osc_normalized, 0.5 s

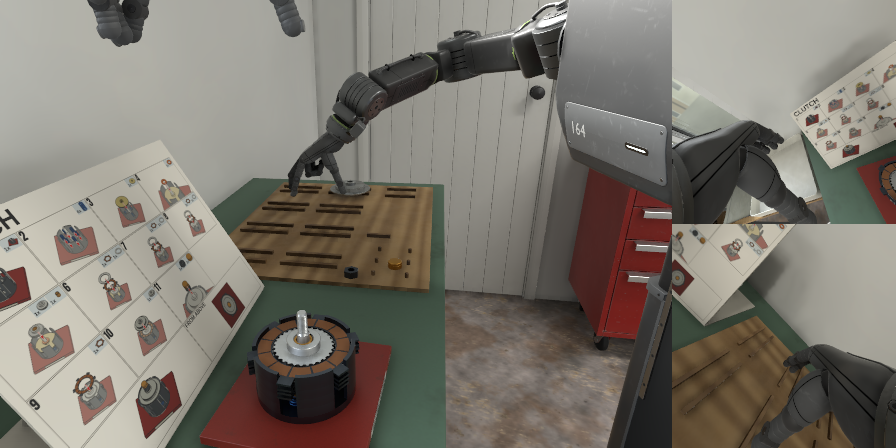R 477 -341 125, -3 1 -100, 99 -15 -3, 81, tips 13 -10 103, 20 89 104, 5 89 105, -9 33 56, -18 33 50. L 538 222 420, 0 0 -100, -100 0 0, 81, tips 13 10 103, 18 -89 104, 3 -90 105, -11 -90 102, -24 -88 86. Base. Camera 477 526 410, -4 -92 -38, -100 5 -3

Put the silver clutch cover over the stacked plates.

[-0.190, -0.754, -0.114, -0.009, -0.021, -0.745, -1.00, 0.000, 0.000, 0.000, 0.000, 0.000, 0.000, 0.000, 0.000, 0.000, 0.000, 0.000, 0.000, 0.000, 0.000, 0.000, 0.000, -0.002, 0.000, 0.000, 0.000, 0.000, -1.00, 0.000, 0.000, 0.000, 0.000, 0.000, 0.000, 0.000, 0.000, 0.000, 0.000, 0.000, 0.000, 0.000, 0.000, 0.000, 0.000, 0.000, 0.000]
